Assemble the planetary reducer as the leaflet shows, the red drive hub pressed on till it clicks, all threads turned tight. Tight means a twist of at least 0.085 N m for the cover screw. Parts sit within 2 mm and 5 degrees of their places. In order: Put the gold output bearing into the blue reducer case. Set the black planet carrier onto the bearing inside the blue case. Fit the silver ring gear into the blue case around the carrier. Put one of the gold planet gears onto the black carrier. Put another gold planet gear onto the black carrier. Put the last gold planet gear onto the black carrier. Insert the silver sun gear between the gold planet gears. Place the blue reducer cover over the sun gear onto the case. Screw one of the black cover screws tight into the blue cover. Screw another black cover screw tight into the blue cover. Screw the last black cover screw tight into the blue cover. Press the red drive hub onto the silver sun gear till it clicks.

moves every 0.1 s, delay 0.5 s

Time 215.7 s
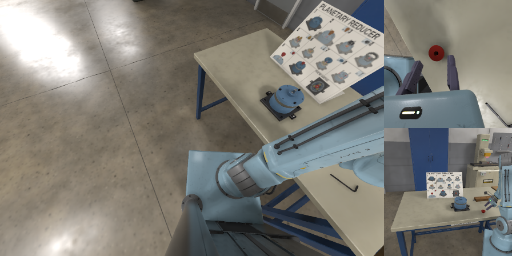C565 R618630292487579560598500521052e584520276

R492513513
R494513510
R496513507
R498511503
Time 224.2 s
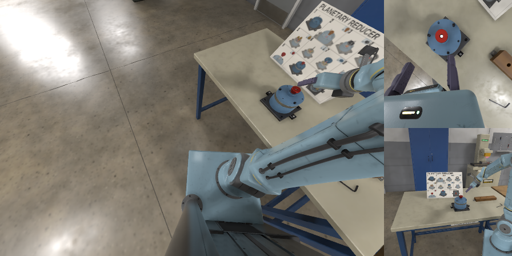C565 R618590333510582556599500483072e553511263

hold
hold
hold
hold
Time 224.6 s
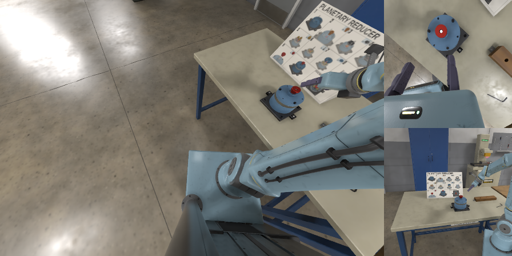C565 R618588331510583555599500483072e552511261

hold
hold
hold
hold
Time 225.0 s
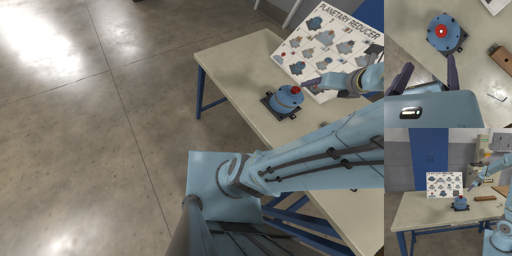C565 R618589331510583555599500483072e552511261

hold
hold
hold
hold
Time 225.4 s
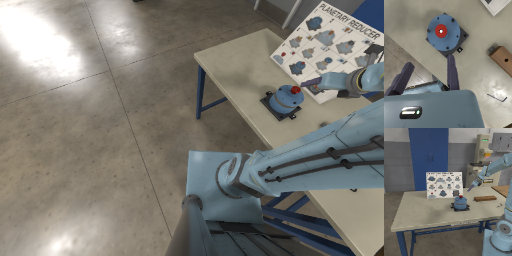C565 R618589331510583555599500483072e552511261

done
